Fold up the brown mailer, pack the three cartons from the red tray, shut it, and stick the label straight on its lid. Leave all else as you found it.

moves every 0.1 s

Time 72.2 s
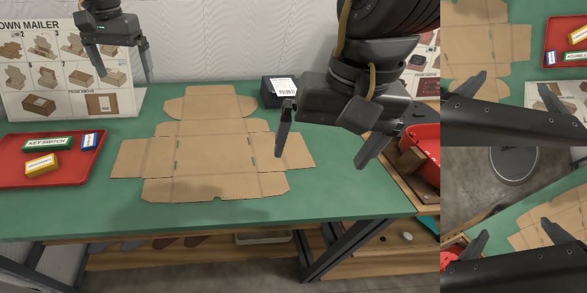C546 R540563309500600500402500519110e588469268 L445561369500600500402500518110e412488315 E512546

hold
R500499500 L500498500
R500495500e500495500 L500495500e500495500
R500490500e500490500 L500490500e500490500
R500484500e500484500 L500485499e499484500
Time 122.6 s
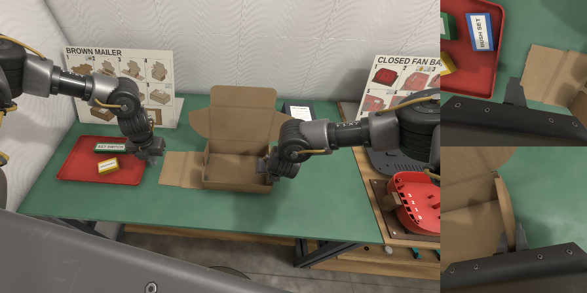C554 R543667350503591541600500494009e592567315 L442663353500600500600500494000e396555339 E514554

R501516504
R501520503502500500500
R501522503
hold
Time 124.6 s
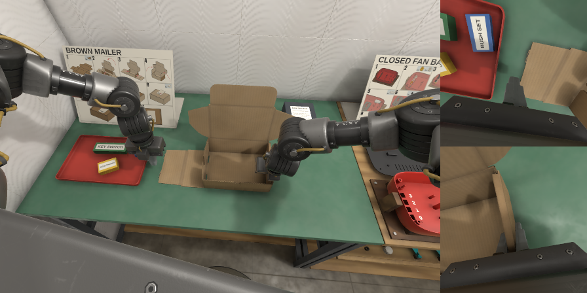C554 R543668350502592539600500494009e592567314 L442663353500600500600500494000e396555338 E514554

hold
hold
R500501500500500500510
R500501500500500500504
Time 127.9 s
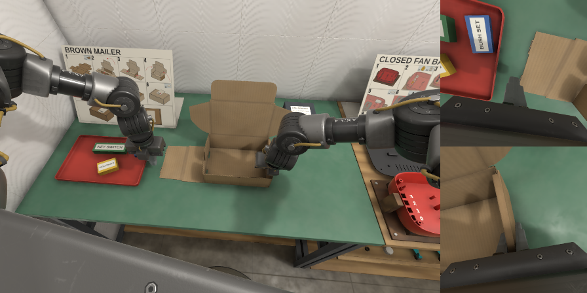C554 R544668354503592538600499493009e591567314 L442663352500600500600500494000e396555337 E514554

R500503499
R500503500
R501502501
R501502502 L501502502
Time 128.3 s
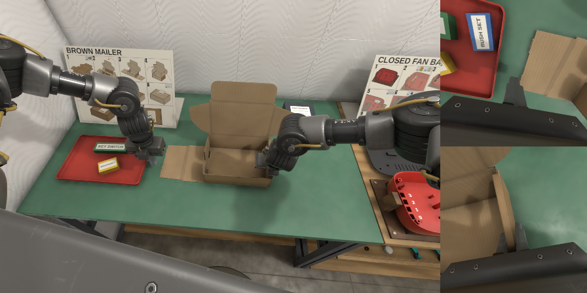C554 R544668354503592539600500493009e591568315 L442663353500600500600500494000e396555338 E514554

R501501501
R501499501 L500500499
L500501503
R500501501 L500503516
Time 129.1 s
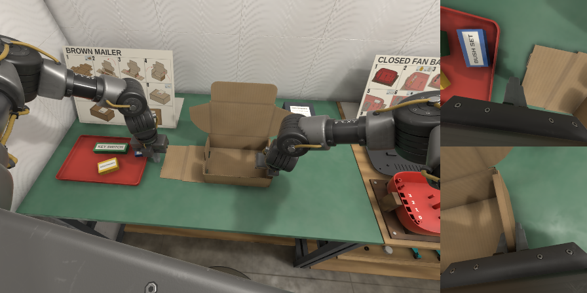C554 R544668354503592540600500493009e591568315 L442669359500600500600500494000e400559340 E514554

L502512500
L503508500
L504506500
L506504500
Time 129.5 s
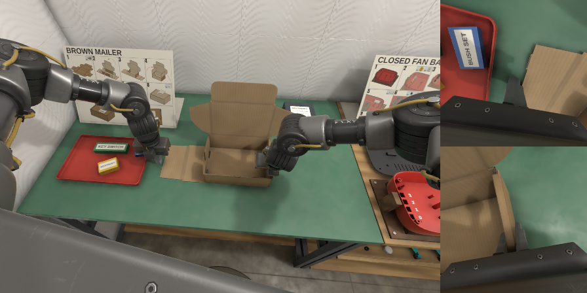C554 R544668355503592540600499493009e591568315 L443672360500600500600500494000e402561340 E514554

L509504500
L512504500
L514504499
L512502499
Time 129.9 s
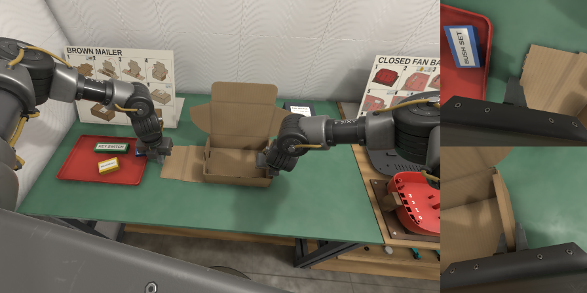C554 R544668355503592540600499493009e592568315 L446672359499600500600501494000e404562341 E514554

L509499500500501498500
L507490500
L508480500
L512473500e500481502
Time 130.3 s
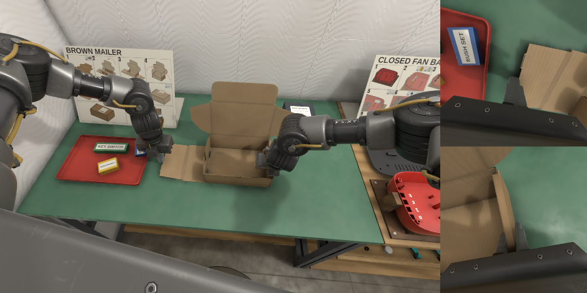C554 R544668354503592539600499493009e592568315 L447667359499600500600501494000e404560341 E514554

L516472499500500499500
L522472498
L518478499
L501492500
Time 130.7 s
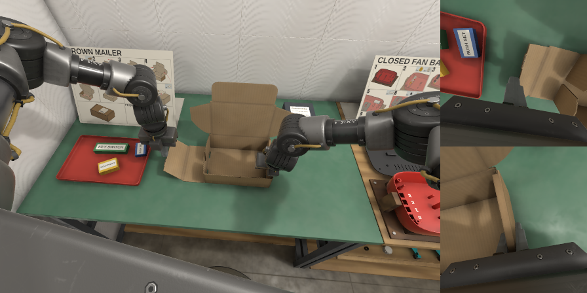C554 R544668354503592539600499493009e591568315 L452657359499600500600501493000e406553343 E514554

L483507502
L477520502
L481528502
L489531501
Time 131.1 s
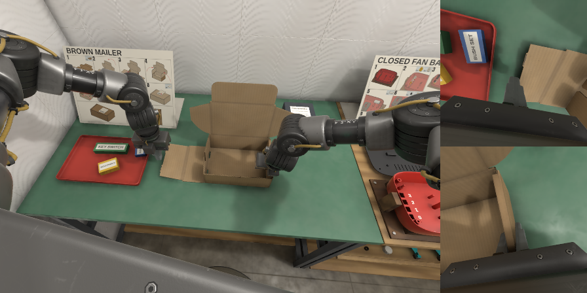C554 R544668354503592539600499493009e592568315 L444666359500600500600500493000e401557340 E514554

L498527501
L507517500
L512505499
L510494499
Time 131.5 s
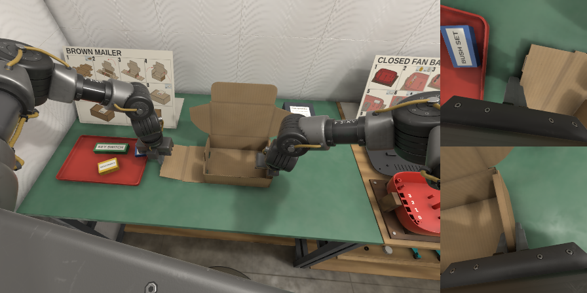C554 R544668354503592539600499493009e591568315 L446671359500600500600500494000e403562341 E514554

L508487500e504490503
L511480500e505484504
L516475499500500497500
L523474498499500490500
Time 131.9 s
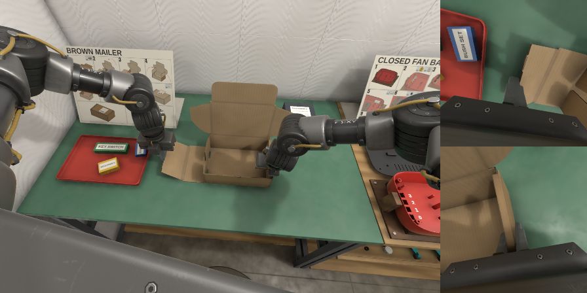C554 R544668354503592539600499493009e591568315 L450663359502600500600498494000e404557342 E514554

L528479498498500484500
L531488498498501480500
L530497498498500479500
L525503498498500479500
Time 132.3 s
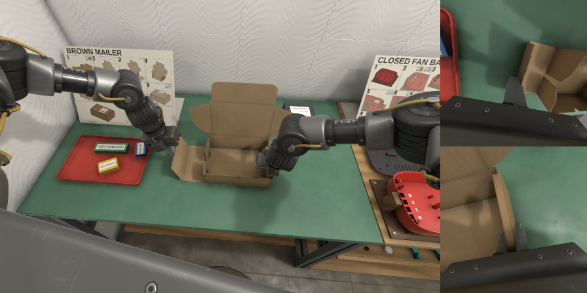C554 R544668354503592539600499493009e591568315 L461659358528596498596472494000e397557338 E514554

L516509499498500482500
L506518500500500491500
L500526500500500501500
L500529500501500511500
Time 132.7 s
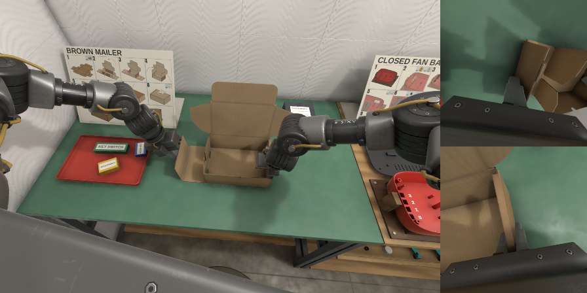C554 R544668355503592539600499493009e592568315 L463666358536593497593464494000e394564336 E514554

L502526500501500516500
L505517500502500518500
L506505500502500516500
L506492500505500511500e524488511
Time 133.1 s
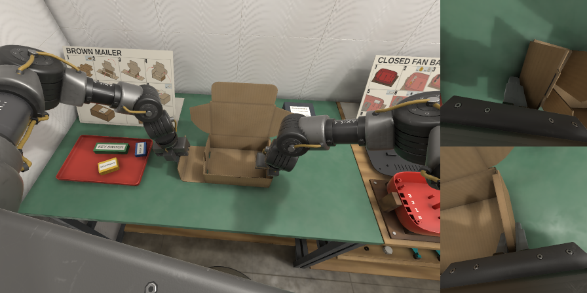C554 R544668354503592539600499493009e591568315 L464671358515599500599485494000e407565342 E514554

L504486501506500506500
L504488500
L503495500502500501500
hold
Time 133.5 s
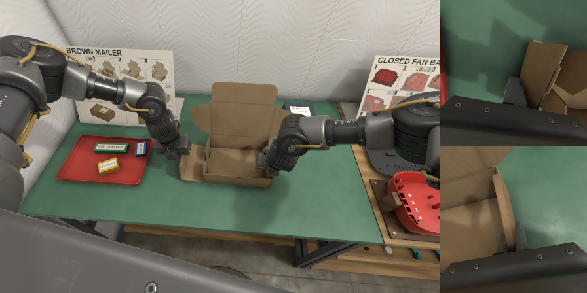C554 R544668354503592539600499493009e591568315 L465668358511599505599490493000e410562343 E514554

hold
L508487500505500499500
L514476500509501497515
L520472500512502492500
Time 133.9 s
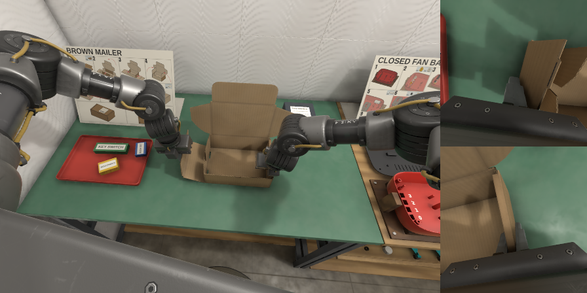C554 R545668354503592539600499493009e592568315 L468662358513598513599488492000e409560343 E514554

L523478499512502488534
L524486499510503485500
L527492500509505483529
L527497500507506482500
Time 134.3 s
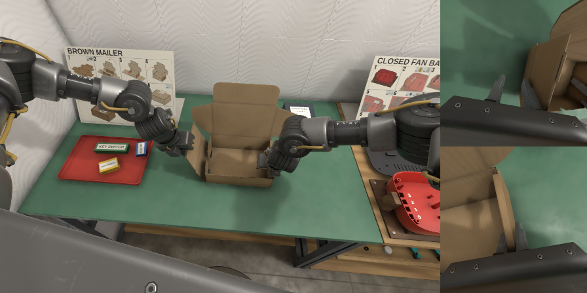C553 R545668355504591541600499493009e593569316 L476654359533592522594469487037e399559340 E514554

L523498501506506483509
L524494500505506485500
L526489497504505486514e494508495
L526491495502504490500
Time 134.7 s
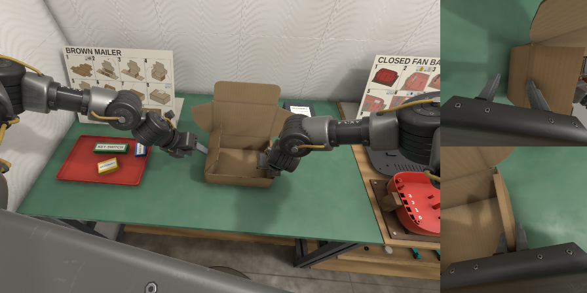C554 R545668354501592540600501494010e594568314 L483652357551583523586453480055e393564335 E514554

L530495494501503492515
L531503495
L523512498500500500500
L513514500500499505500
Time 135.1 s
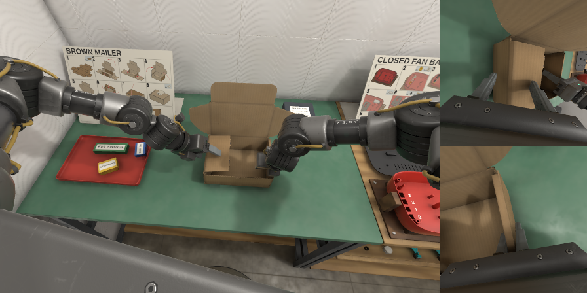C554 R544668354503592539600500494009e592568315 L493653356555580523583449478070e397567337 E514554

L508514500501497511491
L505514500502495516500
L502514501502494518486
L499515503501494519500
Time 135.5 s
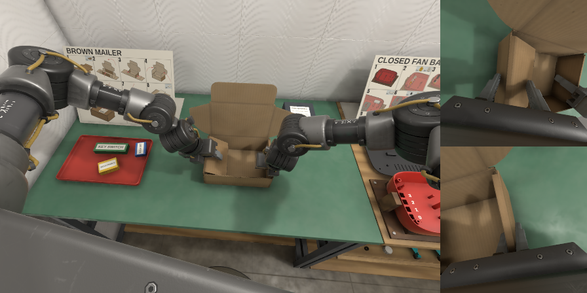C554 R544668354503592539600499494009e591568315 L494658356535589527593468484054e411566343 E514554

L499517503501494519490
L497518504501494519491
L498519504501495518490e556500506
L497518505501495517490
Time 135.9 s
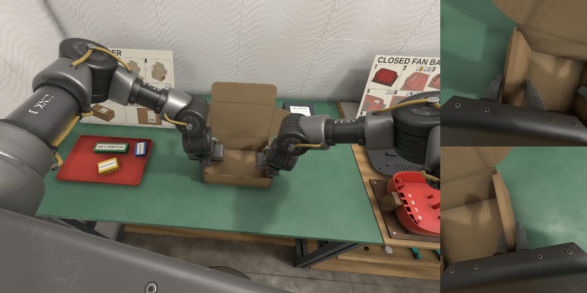C554 R544668354503592538600499493009e591568315 L493665357509595530599493491040e433565348 E514554

L495515506501495516484
L496510505501496512500
L497508505501498507490
L495506506500499502490
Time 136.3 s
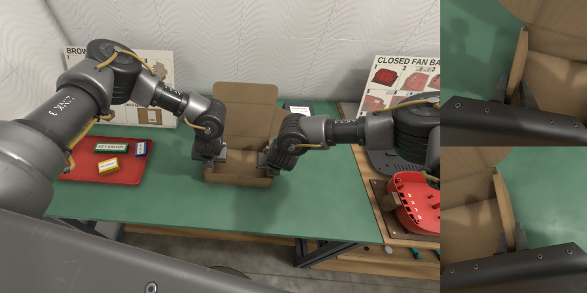C554 R545668355504592538600499493009e591568315 L491667359496595532600505495025e445566348 E514554

L493505506500500499490
L493505507501501497490
L492504506502501497490
L493502504503500498487
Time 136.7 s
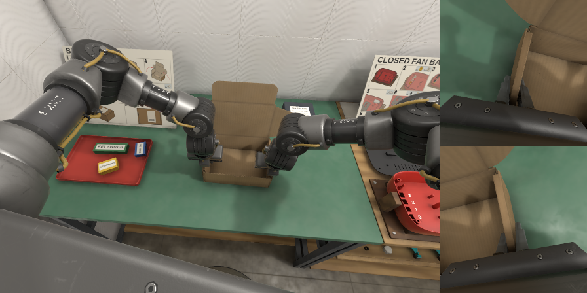C554 R544668355504592538600499492009e591568315 L489667360503594533600499493010e438566348 E514554

L496501503504500500500
L499501503505500500500
L500501503506500500500
L499505504507499500497
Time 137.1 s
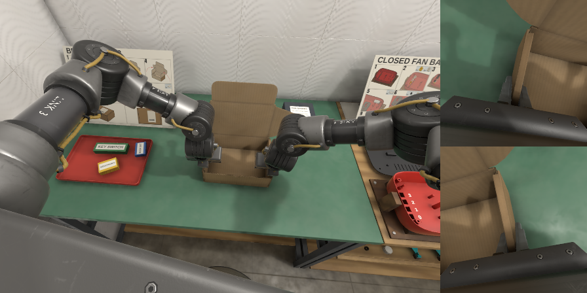C554 R544668355504592540600499492009e591568315 L489667360503593537600500493009e438566348 E514554

L499509504508499499505
L498514504507499499500
L498517503
L498519502
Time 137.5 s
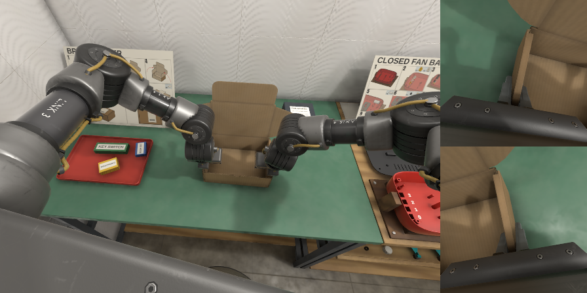C554 R544669355504592539600500492009e591569316 L489668361503591541600500493009e438568348 E514554

L498519502
L498519502
L497520502
L497520502
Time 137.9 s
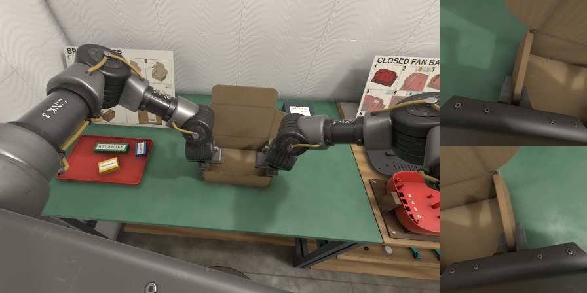C553 R544669355504592538600500492009e591569316 L489668361503591541600500493009e438568348 E514554

hold
hold
L498510501503499500500
R499501502503498500514 L498501500502499500513
R499495501504498500500 L498494497
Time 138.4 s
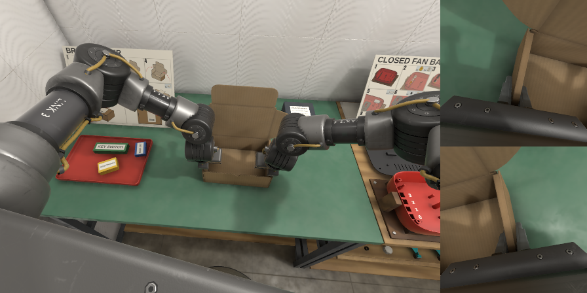C554 R544668354503592539600500492019e591568315 L489668360503592540600500493012e438568347 E514554

R500486499503498500516 L498486494502499500518
R501468493500499500500 L499470487498500500500e501476504
R502453486496500500500 L498458482494500501503e499464506
R508452483494500500500 L490455482489502502500e487461504
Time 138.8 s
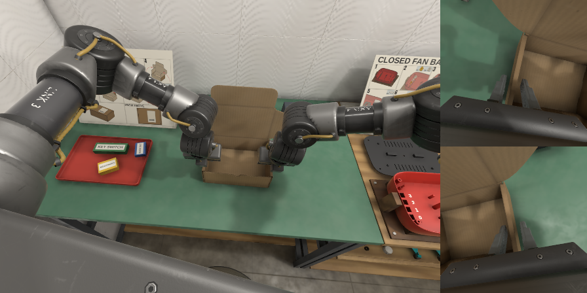C554 R544655351503593537600500493028e594560315 L488655354503593536600500493030e438560348 E514554

R518461482493500501500 L480462484485504502500e471465501
R533475485494500500500 L467475489482507503500
R543486487495500500503 L456487494481511504505
R550494488496500500500e544489479 L446496498484516504500
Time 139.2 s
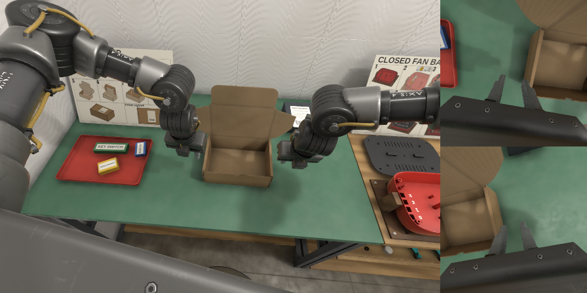C554 R558645345502595530600500493031e606550311 L474646350501599512598501481035e423549347 E514554

R548495489497500501500e542489478 L442501500489520503507
R531497492e527493485 L439504501494522502500
R513499496499500500500e511499494 L436506502497523501507
L435507503498524501500
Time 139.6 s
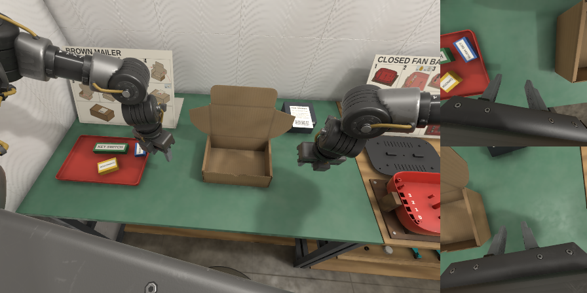C554 R569644343502596528600500494031e617547305 L449647351501600504588501452049e399547340 E514554

L435508504499525501506
L437507504499524501500
L438507503499524501504
L438509503499524501500
